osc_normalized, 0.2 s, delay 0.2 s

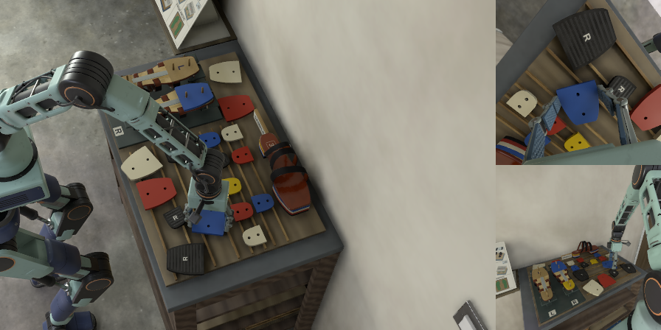R 467 -284 39, 0 0 -100, -88 48 0, 84. Base. Camera 191 -1049 1612, 24 48 -84, 93 -37 5

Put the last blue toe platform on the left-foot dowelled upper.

[0.025, 0.151, 0.135, -0.001, 0.000, -0.083, -0.17, 0.000, 0.000, 0.000]
